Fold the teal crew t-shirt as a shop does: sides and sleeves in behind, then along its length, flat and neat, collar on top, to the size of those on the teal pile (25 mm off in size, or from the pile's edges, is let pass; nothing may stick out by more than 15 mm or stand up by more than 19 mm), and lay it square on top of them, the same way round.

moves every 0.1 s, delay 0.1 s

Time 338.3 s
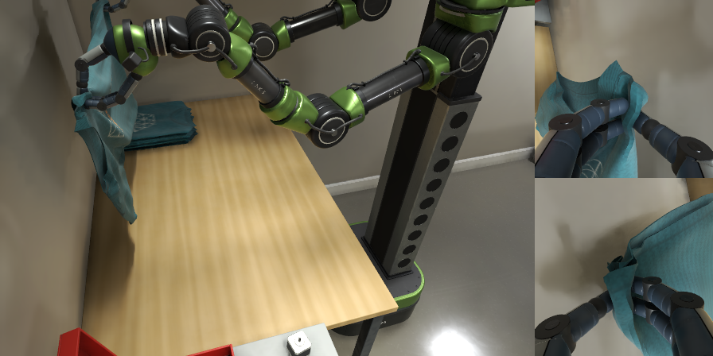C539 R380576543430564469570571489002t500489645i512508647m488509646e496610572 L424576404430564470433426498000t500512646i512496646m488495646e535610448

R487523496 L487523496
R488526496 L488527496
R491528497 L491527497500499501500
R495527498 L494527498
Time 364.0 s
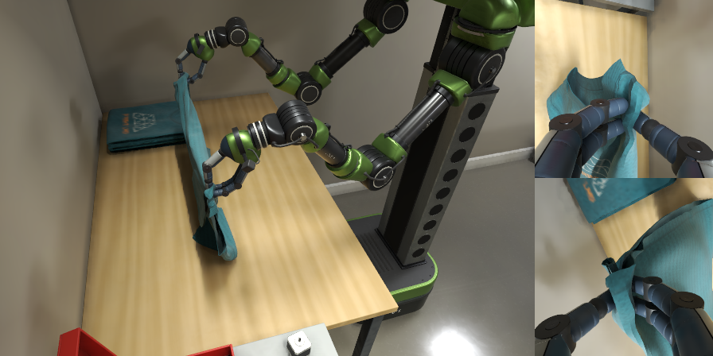C539 R427637555446581477583555495002t500490644i512509648m488510646e535657586 L471637416446581477419443491000t500512645i512495647m488495646e574656464

R489498497 L489498496
R493499499499500501500 L494498498
R497499500
L500499501
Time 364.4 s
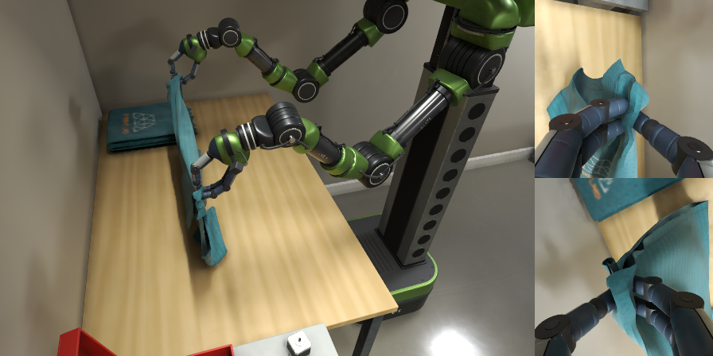C539 R423637554445580476583555495002t500490644i512509648m488510646e534655585 L467637414445580476419442492000t500512645i512495647m488495646e573653464

hold
hold
L501499500
hold
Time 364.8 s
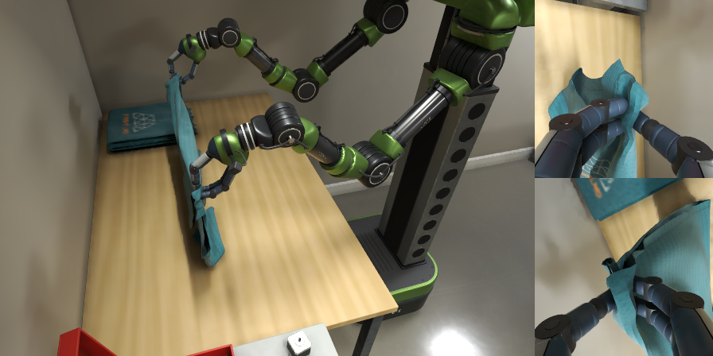C539 R423636554445580476583556495002t500490644i512509648m488510646e534655586 L467637415445580476419442492000t500512645i512495647m488495646e573653464

hold
hold
hold
hold
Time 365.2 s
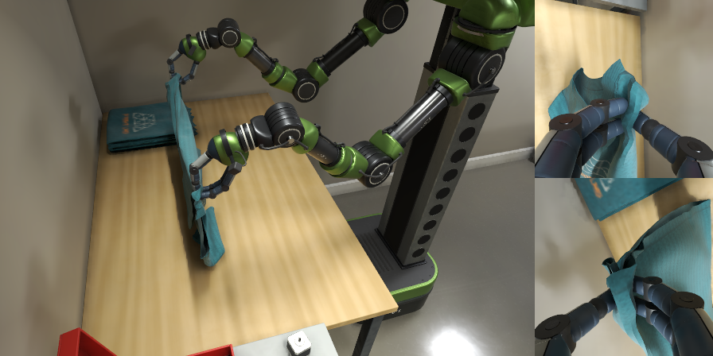C539 R423636554445580476583556495002t500490644i512509648m488510646e534655586 L466637414445580476419442492000t500512645i512495647m488495646e573653464

hold
hold
hold
hold
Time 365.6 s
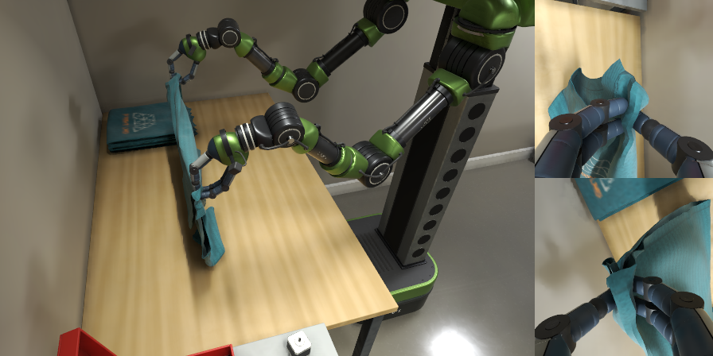C539 R423636554445580476583556495002t500490644i512509648m488510646e534655586 L466637414445580476419442492000t500512645i512495647m488495646e573653464

hold
hold
R501497501 L501497501
R501494501500500501500 L501494501
R500489501 L501489502500499501500
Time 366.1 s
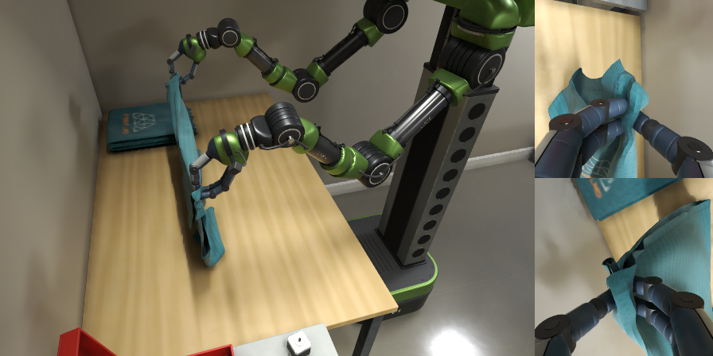C539 R423636554445580476583556495002t500490644i512509648m488510646e534655586 L466637414445580476419442492000t500512645i512495647m488495646e573653464

R500484502 L500484502
R498479502499500502500 L499478502499500502500
R497475502 L497473502498500502500
R496471501499500503500 L496470502498500503500
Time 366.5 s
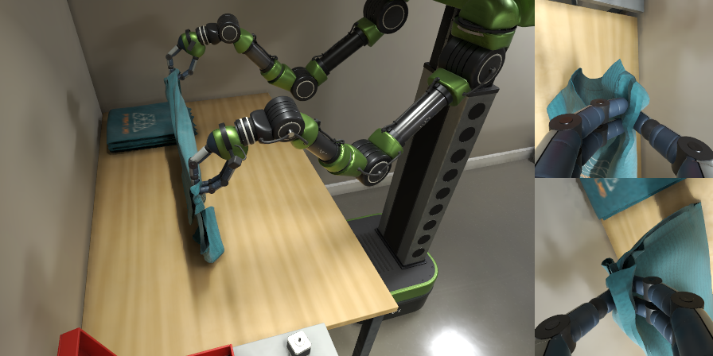C539 R422632554444579476582557495002t500490644i512509648m488510646e532653585 L466632415444580476420441491000t500512645i512495647m488495646e571651463

R495468501499500503500 L494468502499500503500
R493468501499500503500 L493467501499500503500
R492468500499500503500 L492468500499500503500
R491470499499500503500 L492469500499500503500
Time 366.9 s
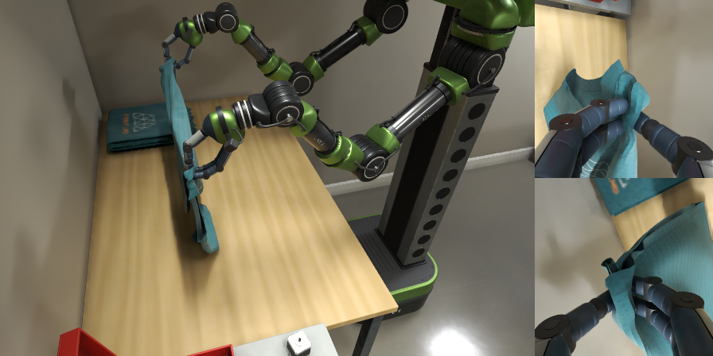C539 R419620555441577475580559494002t500490644i512509648m488510646e527646584 L463620415442577474422438492000t500512645i512496647m488495646e566644462

R491471499499500503500 L491470500499500503500
R491472499498500503500 L491471499498500503500
R490472499498500504500 L490472499498500504500
R488472498498500504500 L488472497498500504500
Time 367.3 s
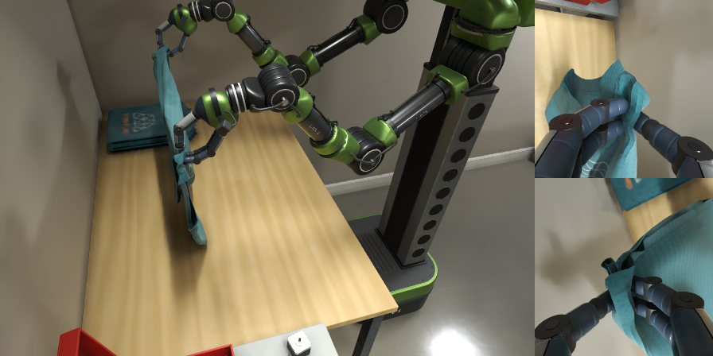C539 R416610554439575474578562493002t500490644i512509648m488509646e523639584 L459610415439575473424436493000t500512645i512496647m488495646e563638461

R485471497498500505500 L485472496498500505500
R483471495498500505500 L483471495498500505500
R481473494498500505500 L481472494498500505500
R480474494498500505500 L480474494498500505500
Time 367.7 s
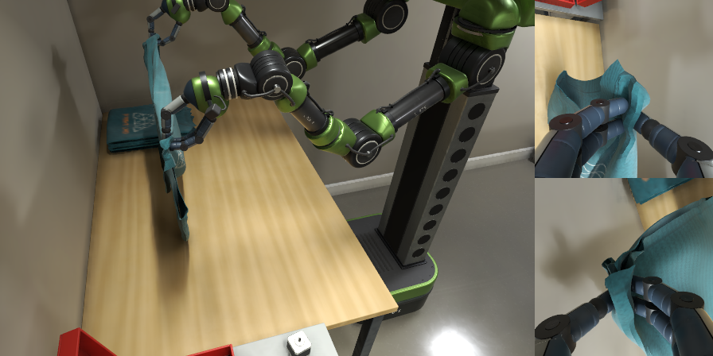C539 R410600552435571472575566492002t500490644i512509647m488509646e519631583 L453601413435571472427432495000t500512645i512496647m488495646e559630459

R479477494498500505500 L479476493498500505500
R480481494498500505500 L480481494498500505500
R481486494498501505500 L481485494497500505500
R482491494498501505500 L482491494497500505500
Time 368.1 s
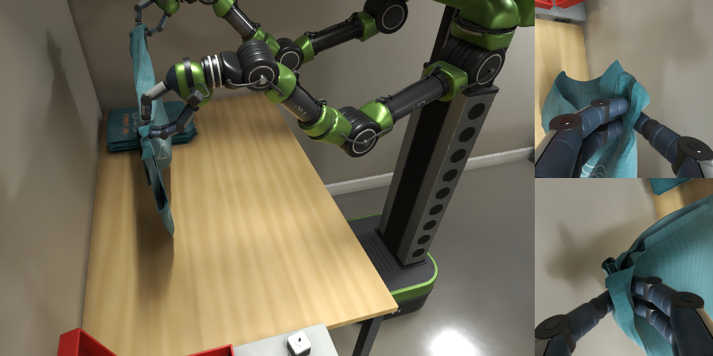C539 R402593550432567471572569491002t500490644i512509647m488509646e516623582 L445593410432567470431428496000t500512645i512496647m488495646e556621459

R483495495498500506500 L482496494498500505500
R483498495498500506500 L483498495498500506500
R483500495498500505500 L483500496498500505500
R482500495498500505500 L483500495498499505500
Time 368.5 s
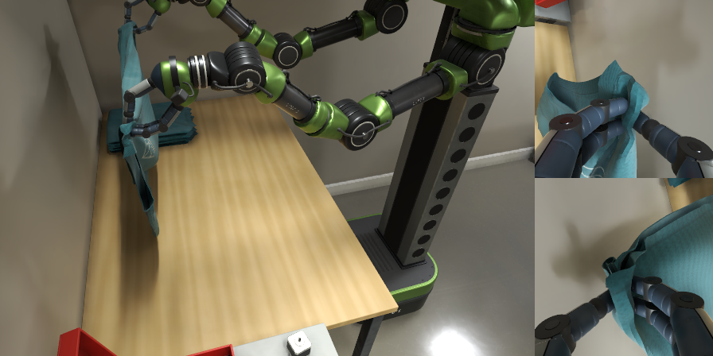C539 R395591547428562469567573489002t500490644i512509647m488509646e515619581 L438592408428562469435424498000t500512645i512496647m488495646e555618459

R483500495498500505500 L483500495498499505500
R484500496498500505500 L484500495498500505500
R485501496498500505500 L485500496498500505500
R486501496498500505500 L486500496498500505500
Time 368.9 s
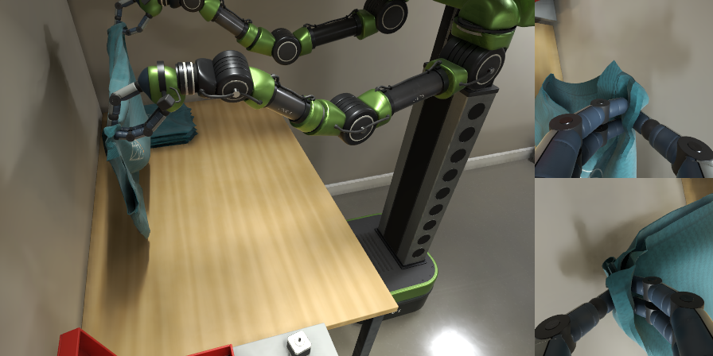C539 R388592545425558468564576487002t500490644i512509647m488509646e515616581 L432592406425558467439421499000t500512645i512496647m488495646e554614459

R488500497497500505500 L488501497498500505500
R491501498498500505500 L491500498498500505500
R494501499498500504500 L494501498498500505500
R496502499499500503500 L496502499
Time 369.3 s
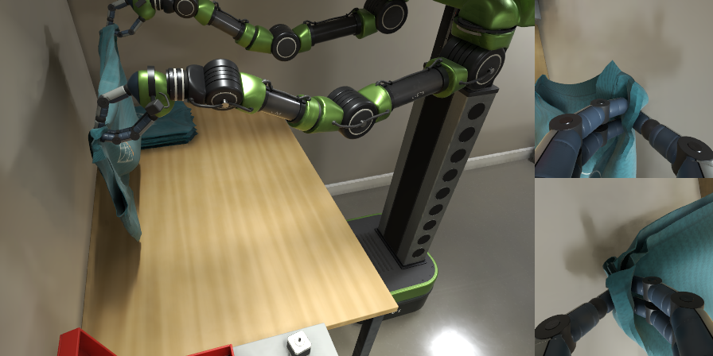C539 R383593544422553467560579485002t500490644i512509647m488509646e514613581 L427593404422553466443418501000t500512645i512496647m488495646e553610459

R497503500499500502500 L499504499
R499506500 L500506500499500501500
R500509501 L501509501
R500512501 L501511502
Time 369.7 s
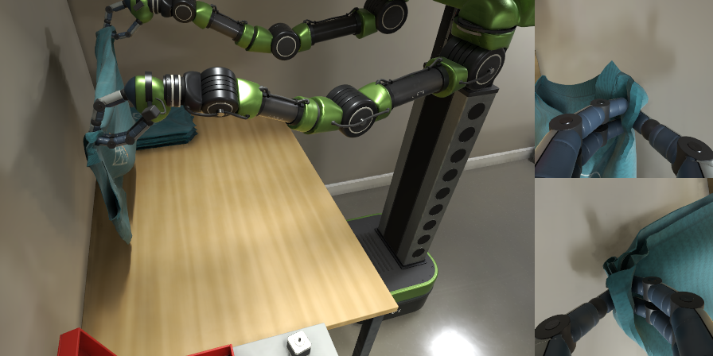C539 R381594543421550466557580484002t500490644i512509647m488509646e514613581 L425595403421550465446416503000t500512645i512496646m488495646e553609459

R501512501 L501511502
R502511501 L502510502500500499500
R503509502500500499500 L504509502501500499500
R505508502501500498500 L506508503501500498500
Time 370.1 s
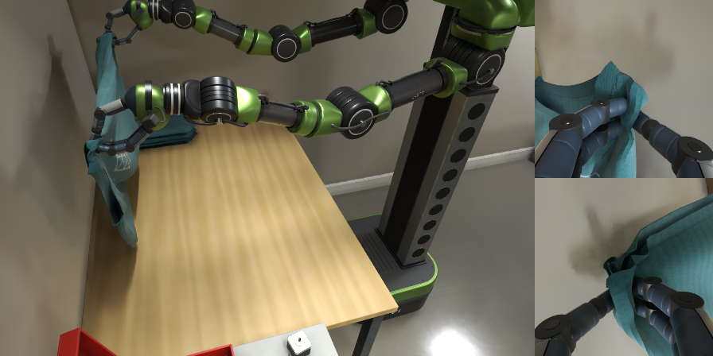C539 R381599543421550466558580484002t500490644i512509647m488509646e514615581 L424599403421551465445416503000t500512645i512496646m488495646e553611459

R507507503501500497500 L508508504501500498500
R510507504501500497500 L510507505501500497500
R511507504501500497500 L512507505501500497500
R512507505 L514506505501500497500
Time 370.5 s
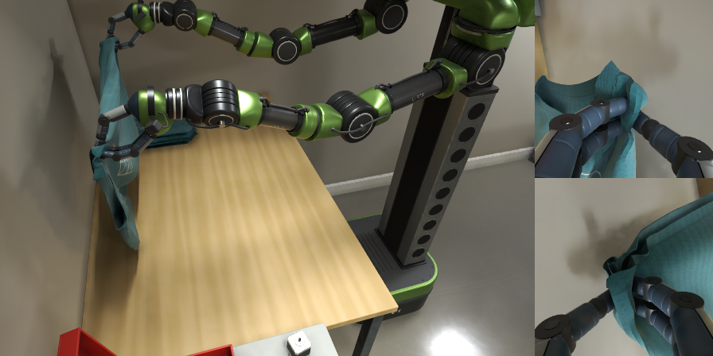C539 R382602543422553466560579485002t500490644i512509647m488509646e515617581 L426602404422553466443418502000t500512645i512496646m488495646e554614459

R513506505501500498500 L514505505501500497500
R512504505501500498500 L513504504501500498500
R511503504501500498500 L511502504501500498500
R508501503 L508502503
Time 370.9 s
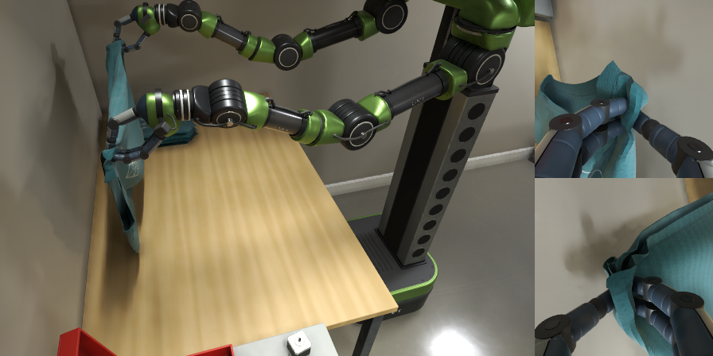C539 R386605545424556467562577487002t500490644i512509647m488509646e516623582 L430605405424556467440420500000t500512645i512496647m488495646e555621460

R506502502 L506500503
hold
hold
L502499501
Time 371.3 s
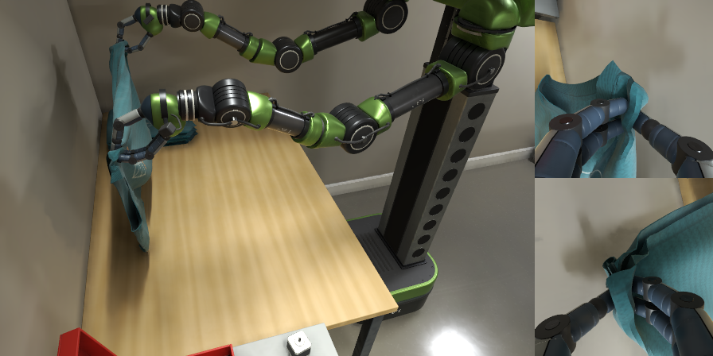C539 R388605545424557467563576487002t500490644i512509647m488509646e517624582 L432605406425557467439421500000t500512645i512496647m488495646e556622460

hold
hold
hold
R502498501
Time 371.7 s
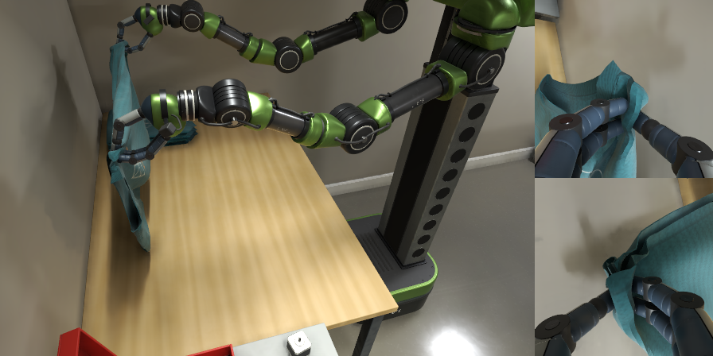C539 R388605545424557467563576487002t500490644i512509647m488509646e517624582 L432605406425557467439421500000t500512645i512496647m488495646e556622460

R503498502 L503498502
hold
R503498502
hold
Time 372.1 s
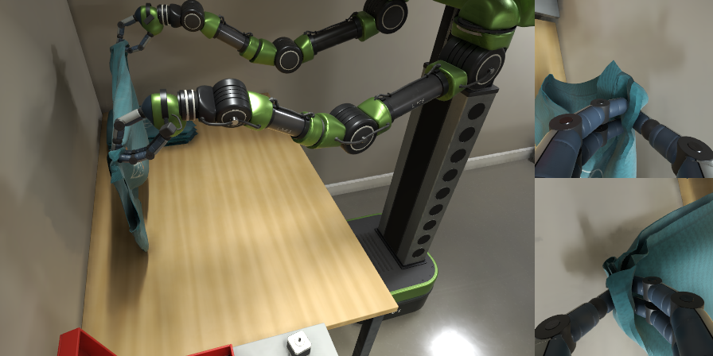C539 R388605545424557467563576487002t500490644i512509647m488509646e517625582 L432605406425557467439421500000t500512645i512496647m488495646e556622460

hold
hold
hold
hold
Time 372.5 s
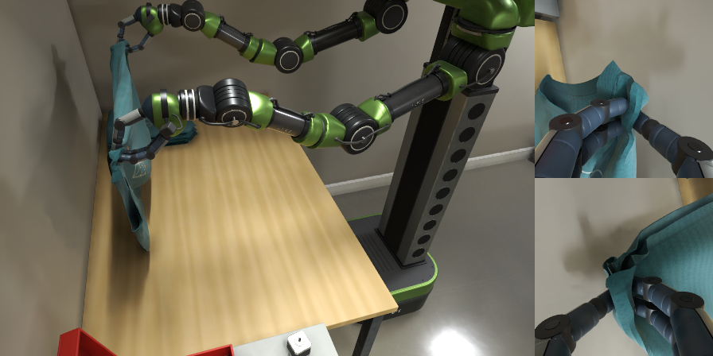C539 R388605545424557467563576487002t500490644i512509647m488509646e517625582 L432605406425557467439421500000t500512645i512496647m488495646e556622460

hold
hold
hold
hold
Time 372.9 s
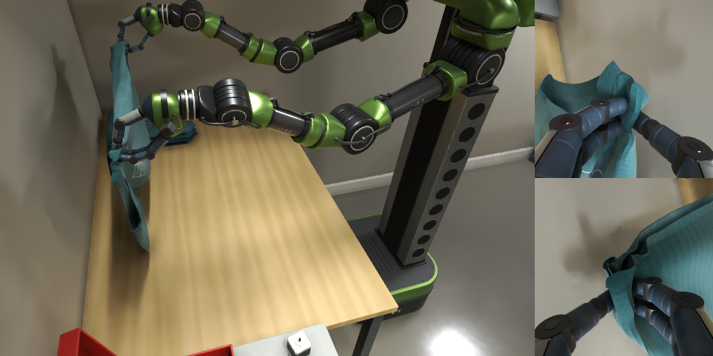C539 R388605545424557467563576487002t500490644i512509647m488509646e517625582 L432605406425557467439421500000t500512645i512496647m488495646e556622460

hold
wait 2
R526509509502501495500 L526508509502500496500
R551519516504501490500 L551518517504500492500
R574539523505500486500 L575538524506500488500
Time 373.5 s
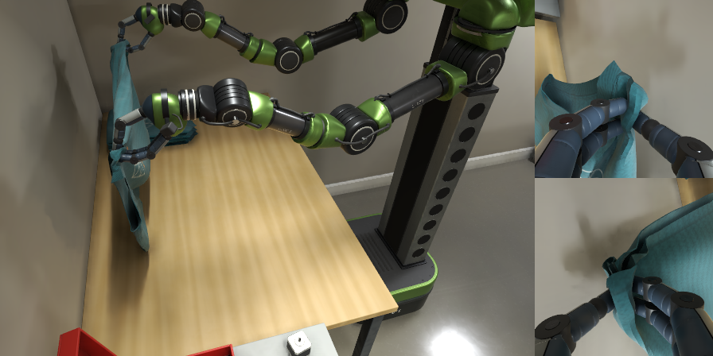C539 R392607547426560469565575488002t500490644i512509647m488509646e520632583 L436607407426560468437422499000t500512645i512496647m488495646e559630461

R590563528506500484500 L591563529507500485500
R602585532507500483500 L602584532508500483500
R608593533507500483500 L607592534507500482500
R608589533507500484500 L607589534507500483500
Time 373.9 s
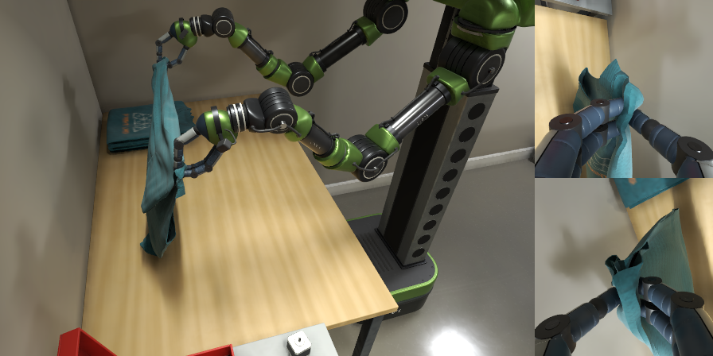C539 R419626555436572473576564492002t500490644i512509647m488509646e532653586 L463626416436572472427432494000t500512645i512496647m488495646e571652465

R606583533507500484500 L606584534507500484500
R602579532507500484500 L602580532507500484500
R598577531506500484500 L598577531507500484500
R592575529506500484500 L592574529507500484500i500527484
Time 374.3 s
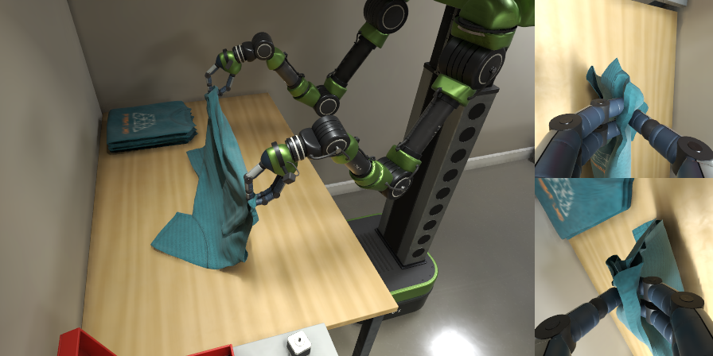C539 R456656567450584479586550496002t500490644i512509648m488510646e560677594 L500656428450584478416447489000t500512645i512495647m488495647e597676476

R586572527506500485500 L586572528507500485500
R579568525506500485500 L579568526506500485500
R573564523506500485500 L572564524507500485500
R565557520506500485500 L565557521506501485500
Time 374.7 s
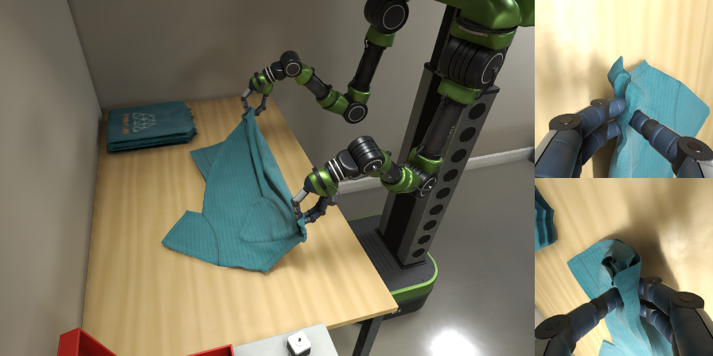C539 R487682576465593485594535499002t500491644i512509648m488510647e590687602 L531682438465593485408463486000t500511645i512495647m488495647e623687490

R556550517506499486500 L556550518506501486500
R546541514505499487500i500470483 L546541515505500487500
R537532512505500490500 L536532511504500490500
R527522509503500492500 L527522508503500492500
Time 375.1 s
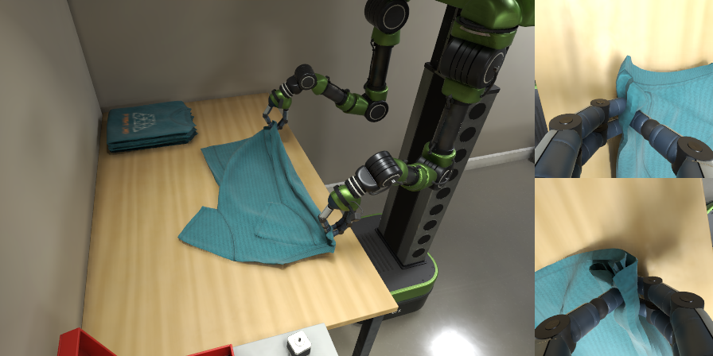C539 R510702583483598492599517502002t500491643i512510648m488510647e613688608 L553702445483598493403482484000t500511645i512495647m488495647e640688503

R518514506502500495500 L518514506502500495500
R510507503501500497500 L511507504
R505503501 L505503502501500499500
hold
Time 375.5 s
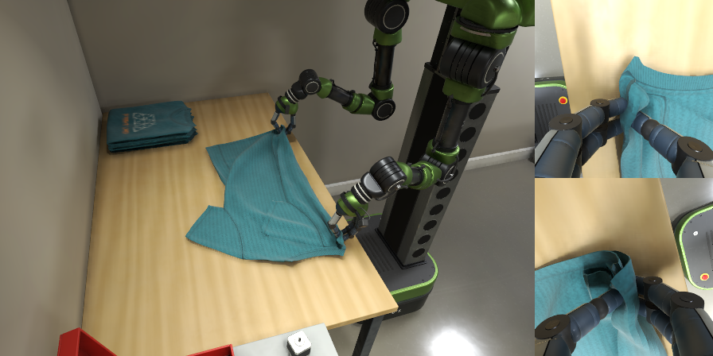C539 R516707585489599495599511502002t500491643i512510648m488510647e617687609 L560708447488599495402488484000t500511645i512495647m488495647e643688506

hold
L501499500
hold
R501499501
hold
L500500500
hold
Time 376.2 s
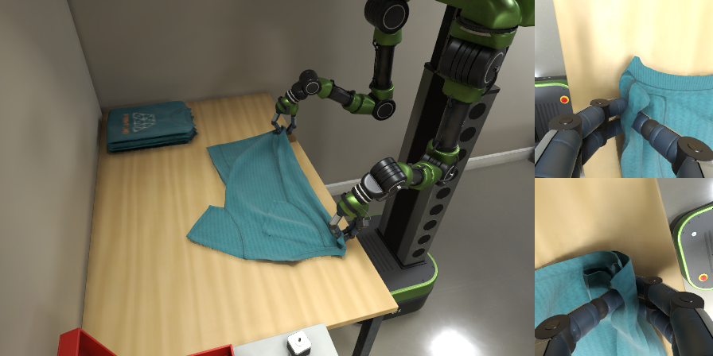C539 R516707585489599495599511502002t500491643i512510648m488510647e617687609 L560708447489599496402488484000t500511645i512495647m488495647e642688506

hold
L501499500
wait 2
R502502501 L502501500
R503504501 L503504500
